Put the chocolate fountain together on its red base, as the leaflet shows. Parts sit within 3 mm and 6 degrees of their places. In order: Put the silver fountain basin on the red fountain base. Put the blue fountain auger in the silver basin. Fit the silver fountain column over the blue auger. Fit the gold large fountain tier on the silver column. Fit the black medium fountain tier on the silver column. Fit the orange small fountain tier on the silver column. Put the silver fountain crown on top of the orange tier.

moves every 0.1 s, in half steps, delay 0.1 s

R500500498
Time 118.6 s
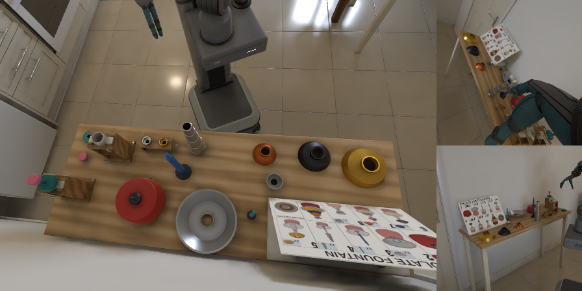C570 R445614385500600500533500406081t513490603i518589604m503590605e487582463

B504501495
B514503484
B528505467
B543507451
B554509437
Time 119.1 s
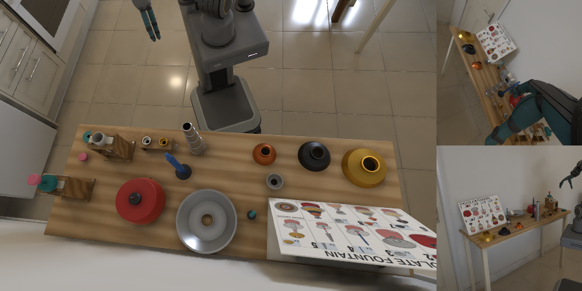C570 R444614381500600500527500404081t513490603i518589604m503590605e490582458

B562510429
B564510425
B564509426
B559509430
B551508440
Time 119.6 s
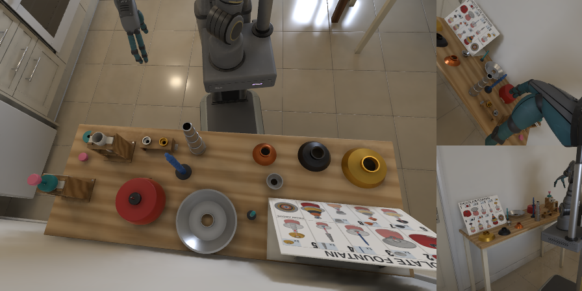C570 R439614363500600500503500400081t513490603i518589604m503590605e502582428

B539507453
B526505470
hold
hold
hold
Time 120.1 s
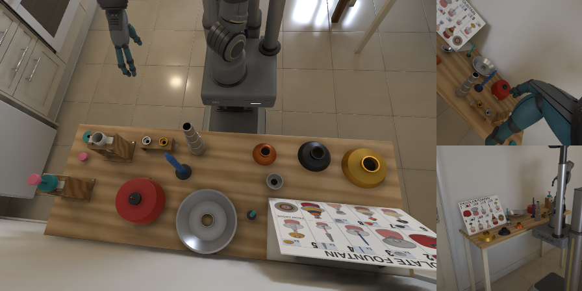C570 R435614355500600500491500400081t513490603i518589604m503590605e505582409

hold
hold
hold
hold
R511512482504492499500t500503501i500497501m500497500
R525528464506482499500t500509501i500491501m500491500
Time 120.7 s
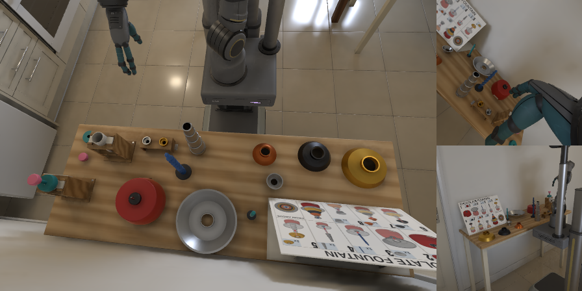C570 R435614356500600500491500400081t513490603i518589604m503590605e505582410

R545546440512468500500t500512501i500489501m500488500
R557556426516456501500t500512500i500488500m500488500
R568562416521444503500t500511500i500490500m500488500
R571564412521438505500t500511500i500489500m500488500
R573564412521432507500t500513500i500489500m500488500
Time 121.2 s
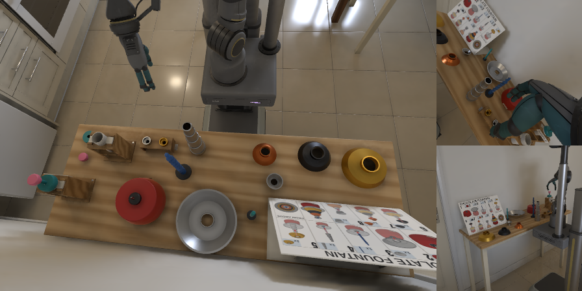C570 R444623344498600509516509402057t513504605i518574606m503575605e503582408

R572562414522430509500t500512500i500489500m500488500
R570560416522428511500t500511500i500488500m500488500
R569560420521430515500t500509500i500494500m500495500
R567560423519430517500t500503500i500494500m500495500
R567558425517430520500t500501500i500498500m500499500
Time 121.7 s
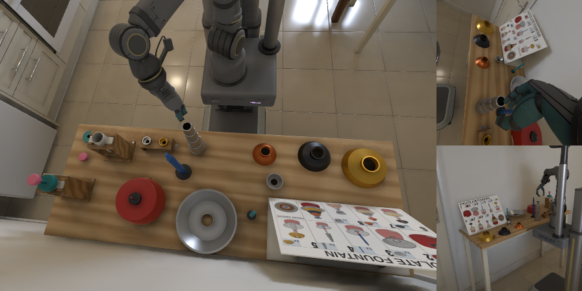C570 R460637326482596521562528426024t513521605i518558606m503557605e494580397

R565558427513428520500t501506498i500494498m500496499
R564558429511428520500t500502500i500499500m500499500
R562558430508428523500t500505499i500497499m500498499
R562560430508428523500t500509498i500494499m500497499
R564562429504428524500t500499500i500501500m500500501
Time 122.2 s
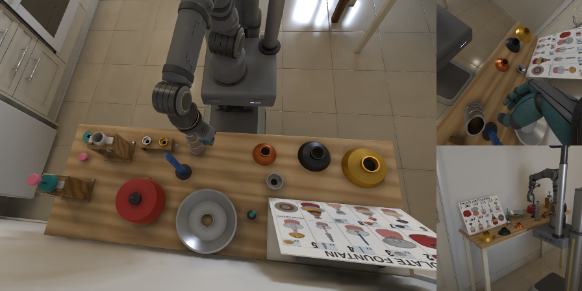C570 R473649310457589515584546472016t513525604i518553605m504555605e489581382

R564566429502428524500m500501501
R562570428498430525500
R561574426494430525500
R557578424492432524500
R555580425491434522500
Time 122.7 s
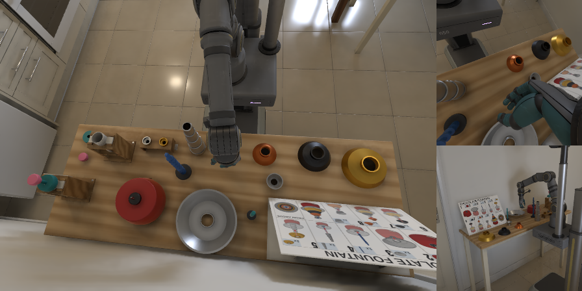C570 R485662295440580491578560514017t513525604i518554605m503555606e490587366

R545584428491442518500
R538584431490450514500
R522574446491464509500
R510558462493478505500
R501534480496490503500
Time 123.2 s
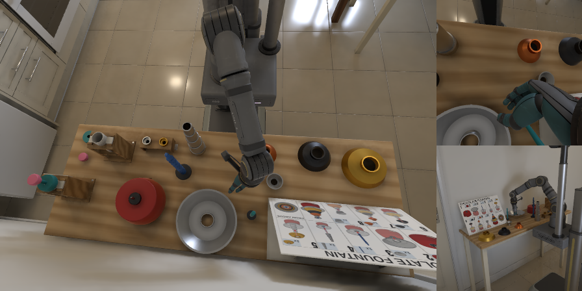C570 R497682277442569456554573542018t513524604i518554605m503555606e494596352

hold
hold
hold
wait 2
R496498501
hold
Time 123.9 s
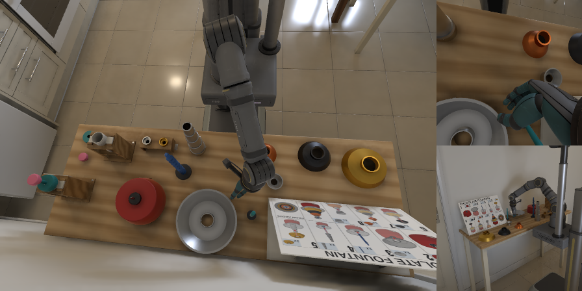C570 R498686274443567453552574543018t513524604i518554605m503555606e494599349

hold
R498498500
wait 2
R489510494
R479522485
R468536477
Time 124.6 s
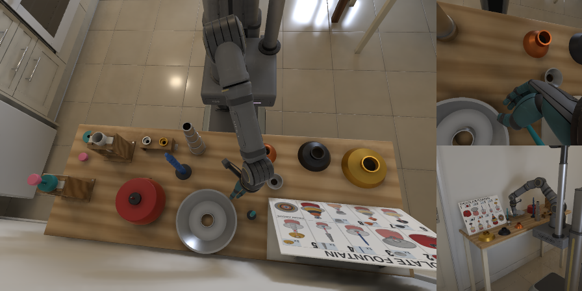C570 R497687274443567453552574543018t513524604i518554605m503555606e494599349

R465544473
R468542477
R475534482t500502500i500498500m500497499
R484520488t500504500i500496500m500494499
R491512493i500496500m500495500
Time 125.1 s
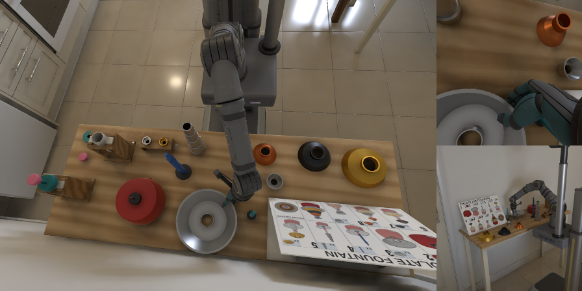C570 R490695269443567453552574543016t513525604i518553605m503553605e492605344

R495504497t500504500i500496500m500496500
Rt500503500i500496500m500496500
Rt500503500i500496500m500495500
Rt500503500i500495500m500495500
Rt500504500i500495500m500495500
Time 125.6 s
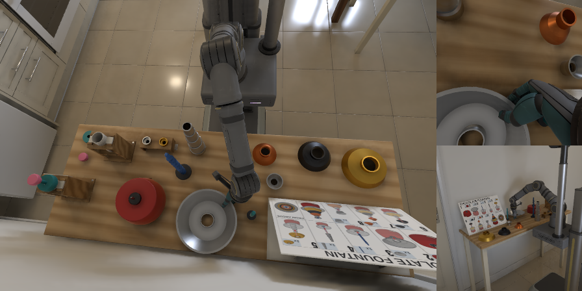C570 R489696268443567453552574543005t513530604i518548605m503547605e492606343

Ri500495500m500500499
Rt499500500i500498499m500499499
Rt500505498i499496498m500498499
Rt501511496i499493497m500496499
R498498500498500500500t501509497i499494498
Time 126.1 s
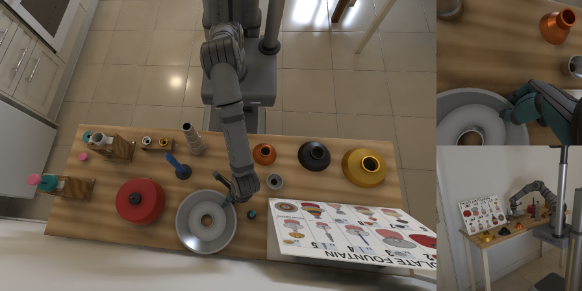C570 R490696268443567453552574543000t513532604i518545605m503544605e492606343

R500488500493500507500i500493497
R500478502488500514500m500496498
R496460503483500521500
R488444504481504523500t501509497i499494498
R466420501485514519500
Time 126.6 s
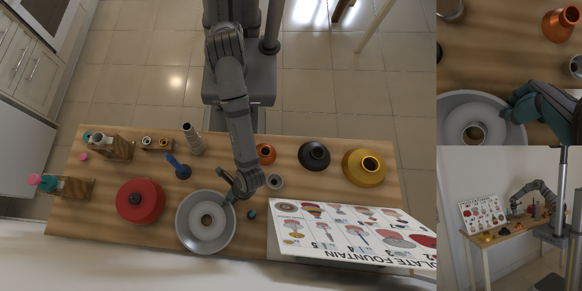C570 R489692268438558448545581537000t513531604i518544605m503543605e494603345

R443400501492526511500t501511496i499493497
R423394500499538504500t500512496i499491496m501495498
R415400499500544502500t500513495i499490496
R409416498500546502500
R401432499500548502500
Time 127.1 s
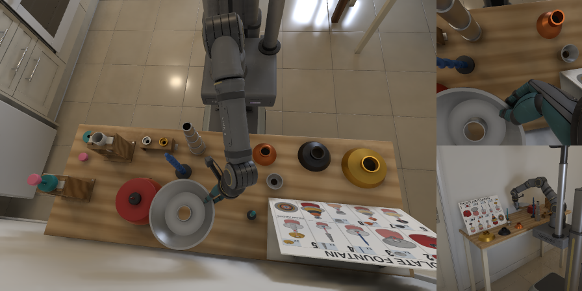C570 R475671269424552462547585523000t513532604i517545605m503544605e494598350

R393454501500548502500
R383476500500548502500
R377496501498544502500
R375510501498540502500
R395514502498528502500
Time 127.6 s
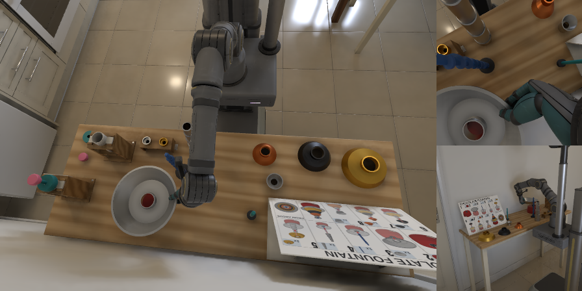C570 R450664269415552491552585506000t513532604i517545606m503544605e487603346

R421514502500518502500
R456508501
hold
hold
hold
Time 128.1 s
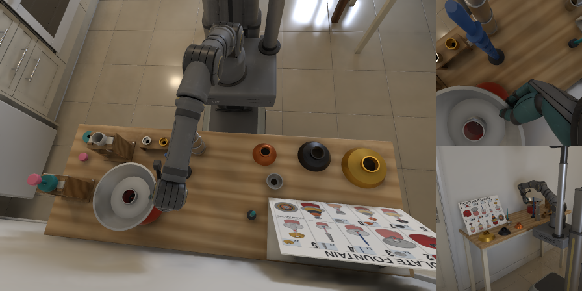C570 R437667270415552501552585500000t513532604i517545606m503544605e481610342

hold
Rt499512496m501494497
hold
R502498502
hold
hold
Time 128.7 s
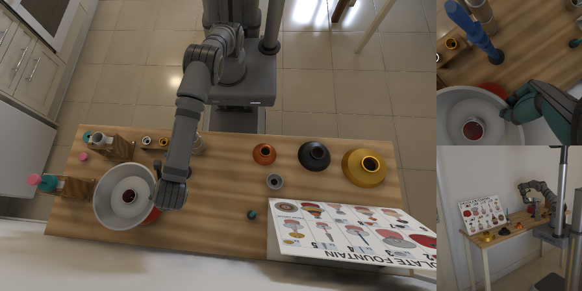C570 R437667270415552501552585500000t513532604i517545606m504544605e481610342

hold
R500502498501500506500
R499508496503500508500
R499512494504500510500
R499514494504500510500
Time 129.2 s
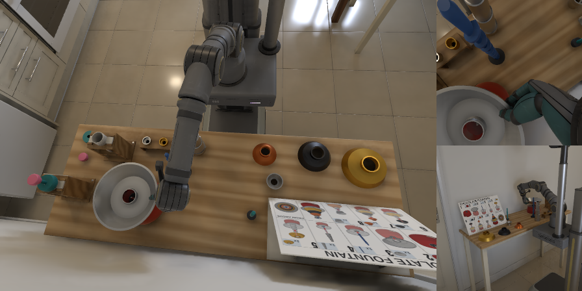C570 R437668270413550501550587501000t513532604i517545606m504544605e481610342

R501522496
R502532498
R500536500
R498532502
R498528502
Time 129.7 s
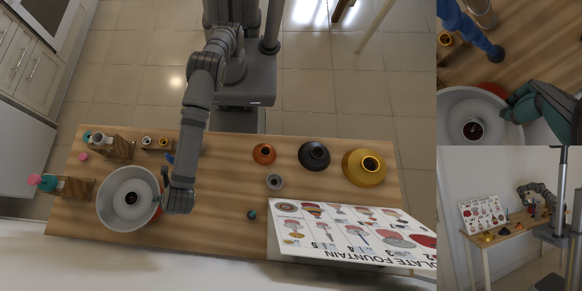C570 R437673269412547502547588502000t513532604i517545606m504544605e482613339

R500524502
R500516500
hold
hold
hold
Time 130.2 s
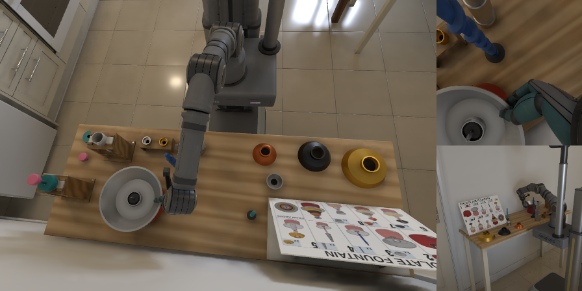C570 R437678269412547502547588502000t513532604i517545605m504543605e482614339

R500498500502500500500t500506498i500496498m500497498
Rt500501500i500501500m500500501
Rt500499500m500501500
R500498500t500499500i500501500m500502500
Rt500498500i500502500m500502500
Rt500498500i500503500m500503500
Rt500492500i500509500m500509500
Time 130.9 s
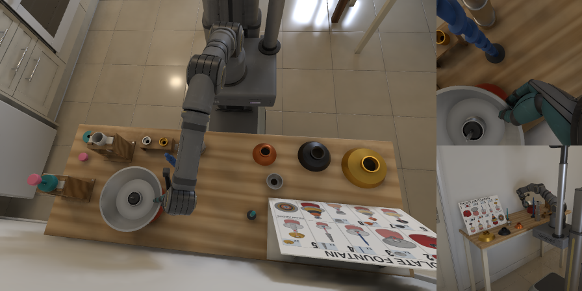C570 R437678269412547502547588503004t513530605i517547606m504545606e482615339

Rt500494500i500507500
R508488501t500497500
R522474501i501501500
R531462503
R528460508
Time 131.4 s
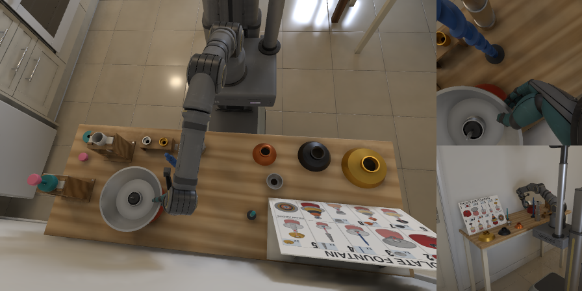C570 R438676269412547502547588503018t513524605i517555606m504554606e483614339

R514454526
R501444548500502498500
R493444556500518490500
R489454546501540478500
R489468530501558467500
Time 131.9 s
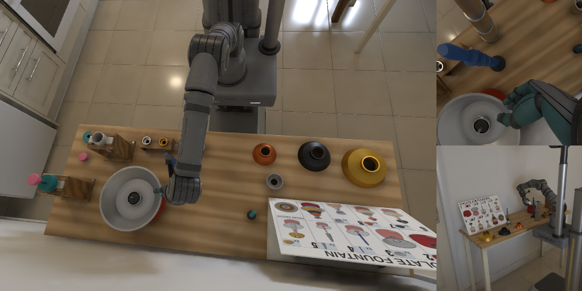C570 R442665276413548504548588501018t513524605i518555606m504555606e485604346

R489476522500566464500
R489480520498566462500t500494500i500506500m500506500
R487482522496566460500t500491500i500509500m500509500
R487484522492566461500
R486484525490566461500
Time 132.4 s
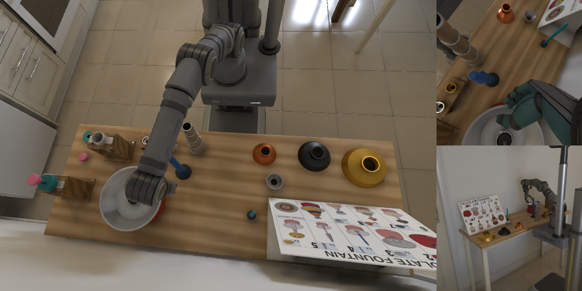C570 R440660283439569539564572474027t513520605i518559606m504559606e475611343

R488486524488564461500
R488488524486564460500
R488492526482560462500
R490494526481556467500
R492498526481550471500
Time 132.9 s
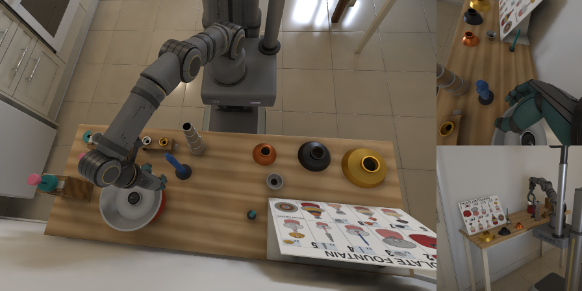C570 R439658288481584551562551440035t513516605i518563606m504564606e465610348

R494500523482546473500
R495504521482542476500
R497506521482538478500
R499510520480538479500
R499512518479538479500
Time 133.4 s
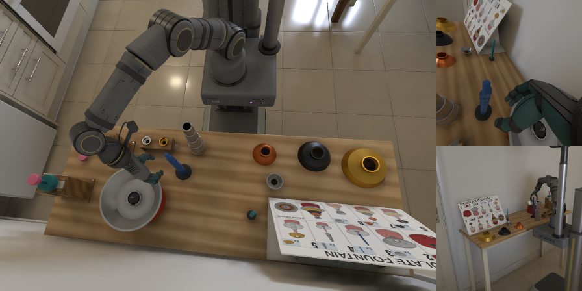C570 R439659293519591537541527413035t513515605i518564606m504564606e462600360

R499518518477542479500
R501524518473544480500
R504532515475538482500
R508536513482528489500
R509530507491514493500
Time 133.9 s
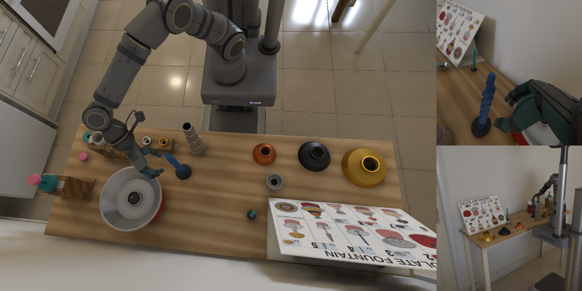C570 R440663296541590510514505401035t513515605i518564606m504564606e463593371

hold
hold
hold
R508522499500500500500
R518548501
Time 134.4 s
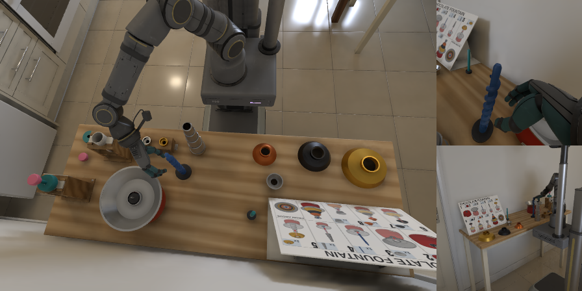C570 R441667297545589504508500400035t513515605i518564606m504564606e463592372

R535574503
R543584503
R539590502
R529590502
R514580502
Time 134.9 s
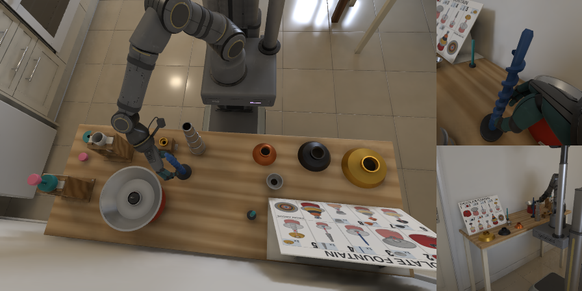C570 R448681297545589504508500400035t513515605i518564606m504564606e461594370

R504564501t500505500i500496500m500496500
R500542500t500507500i500494500m500494500
R500522498i500494500
R500508498t500506500i500494500m500494500
Rt500505500i500494500m500494500
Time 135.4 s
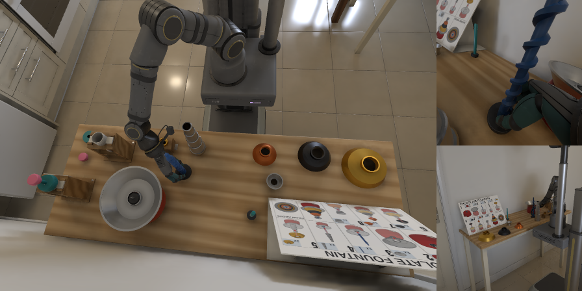C570 R449695298545589504508500400025t513521605i518558606m504559606e456599367

R500500500t500504500i500493500m500494500
Rt500499500i500498500m500494500
Rt500504499i500496499m500498499
Rt501511497i499494498m500498498
Rt501516496i499491497m500497498
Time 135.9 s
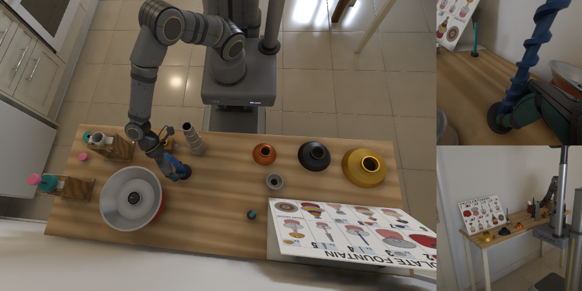C570 R449695298545589504508500400018t513522605i518554606m504553606e456599367

Rt501516495i499491497m500496498
Ri499490496m500495498
R500496500
R500480500
R500458500500502500500i500490497
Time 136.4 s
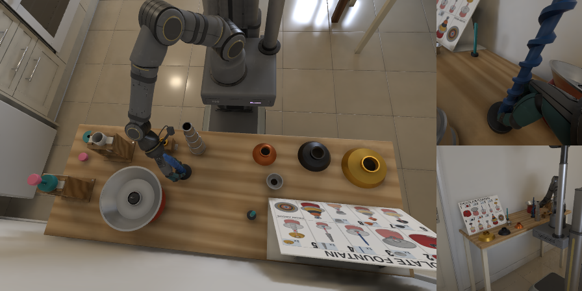C570 R449695298545589504508500400016t513525604i517553605m503553605e456599367

R500430498500504500500
R498412498500510500500
R495392497500518502500
R489382494502528502500
R479386485503532504500
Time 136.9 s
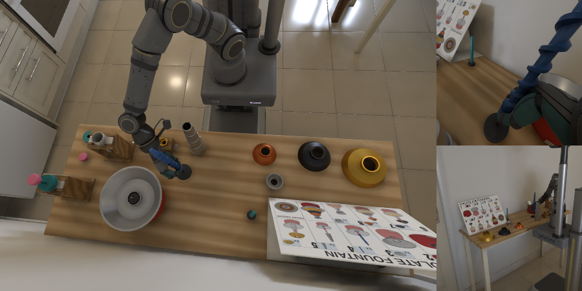C570 R449680297544590501503500400015t513525604i518553605m503553605e464592372

R463402473503534504500
R440434455501536504500
R420466440501540504500
R406500430501542504500
R401518426501540504500
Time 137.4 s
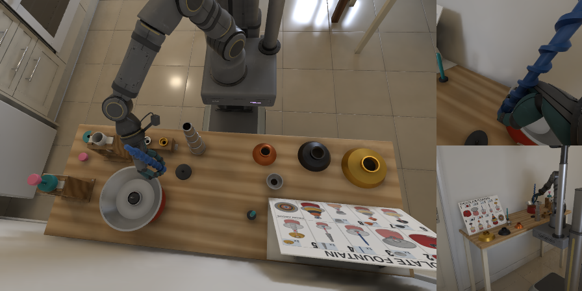C570 R440661290541591491476501403015t513525604i518553605m503553605e470588375

R401526426501536504500
R408526427501532504500
R424524441499524504500
R443518456499514504500
R468512475498506502500
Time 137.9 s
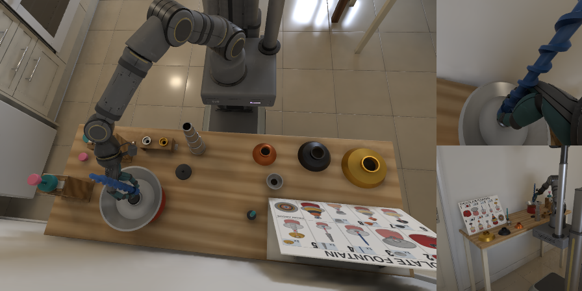C570 R419665274535592482452501412015t513525604i518553605m503553605e462598363

hold
hold
hold
hold
R500500500503500506500
R500502502504500510500
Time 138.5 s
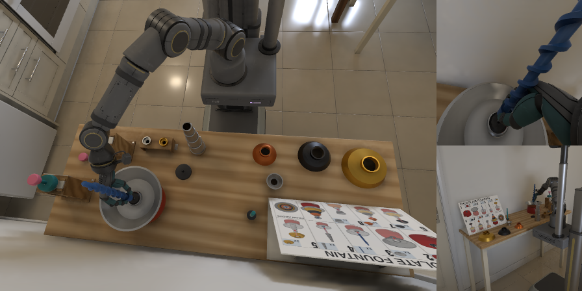C570 R415667271534592480449500414015t513525604i518553605m503553605e460601360

R502510502
R502520500
R500528500
R500530500
R500528500
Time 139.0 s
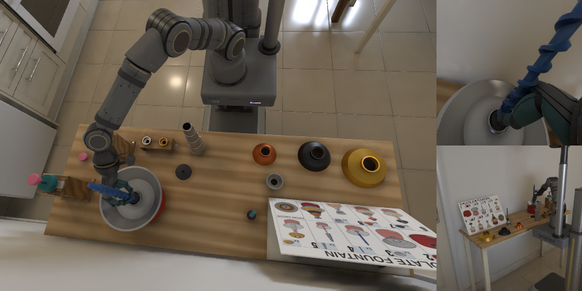C570 R415670271530594482449499414015t513525604i518553605m503553605e461601359

R500526500
hold
R500508500
hold
hold
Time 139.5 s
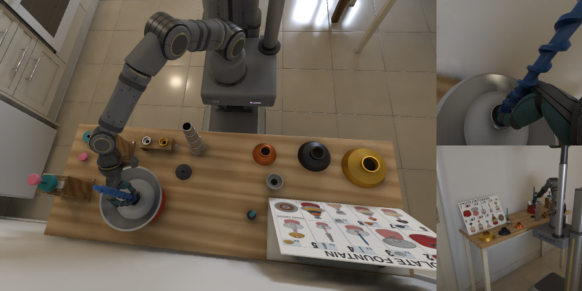C570 R415675271530594482449499414015t513525604i518553605m503553605e459603359

hold
Rt500511497i499493498m500496499
R500498500t500504499i500498499m500499499
Rt500499500i500501500m500501500
Rt500499500i500501500m500501500
Rt500498500i500502500m500502500
Rt500498500i500502500m500503500
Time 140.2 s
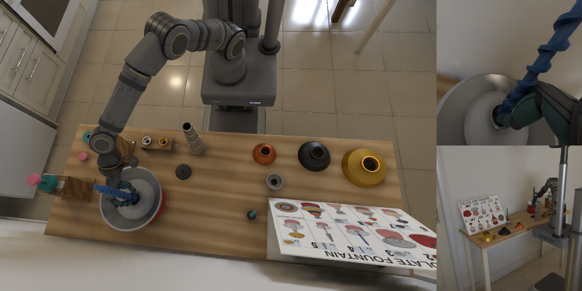C570 R415675271530594482449499414018t513523605i518554605m503554605e459603359

Rt500494500i500506500m500506500
R498498500t500492500i500509500m500509500
R491488507
R476472518
R468450539500500498500
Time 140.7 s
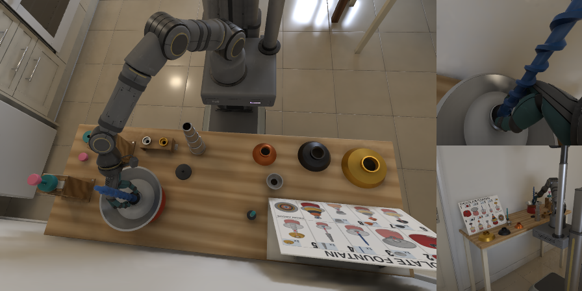C570 R415674272530594482449500414034t513516605i518563605m503563605e459603359

R464434564499498496500t500501500i499500500
R479430588495496491500t500495500i499505500m500505500
R502440605492494485500t500489500i500511500m500511500
R531458610489490480500t500488500i500511500m500511500
R554474611490488475500
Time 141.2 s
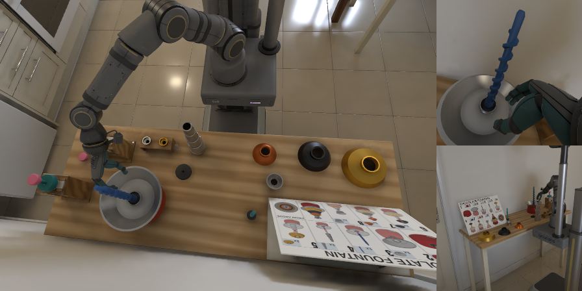C570 R410662286535592480451499413046t513511605i518569606m503569605e460596369

R569490607490488473500
R579500603489488471500
R586510596487488472500
R591516591488488474500
R592524585490488475500
